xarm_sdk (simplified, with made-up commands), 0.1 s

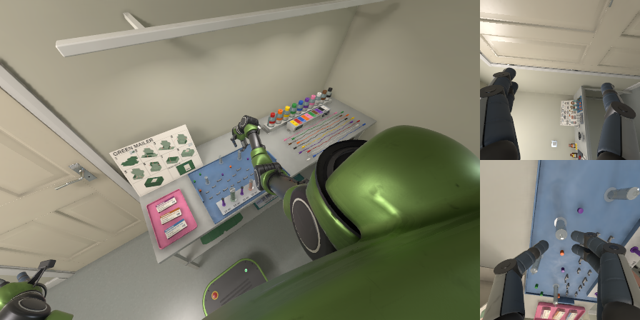R 700 -429 128, -2 0 -100, -94 -35 1, 35, tips 0 -26 145, 12 25 147, -12 26 146. L 467 482 388, 83 56 0, 0 0 -100, 126, tips 0 75 145, 12 -74 147, -12 -74 147. Base. Head -33 52. Camera 98 -42 899, 52 -34 -79, -55 -84 0
right.set_servo_cartesian([700.1, -429.2, 128.1, 179.2, 0.5, -69.4])
right.set_gripper_position(233)
right.move_thumb(0.0, -26.4, 145.1)
right.move_index(11.5, 25.0, 146.8)
right.move_middle(-11.5, 25.6, 146.3)
left.set_servo_cartesian([467.4, 482.1, 388.4, -90.0, 0.0, -56.0])
left.set_gripper_position(850)
left.move_thumb(0.0, 75.2, 145.4)
left.move_index(11.5, -74.1, 146.5)
left.move_middle(-11.5, -74.1, 146.5)
base.move(0.0, 0.0, 0.0)
head.move(-33.2, 51.6)

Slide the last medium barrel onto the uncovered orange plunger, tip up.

right.set_servo_cartesian([700.1, -429.6, 122.5, 179.5, 0.2, -69.4])
right.set_gripper_position(232)
right.move_thumb(0.0, -26.6, 144.6)
right.move_index(11.5, 25.0, 146.9)
right.move_middle(-11.5, 26.0, 146.3)
left.set_servo_cartesian([467.0, 482.2, 388.4, -90.1, -0.1, -56.0])
base.move(0.1, -0.1, 0.0)
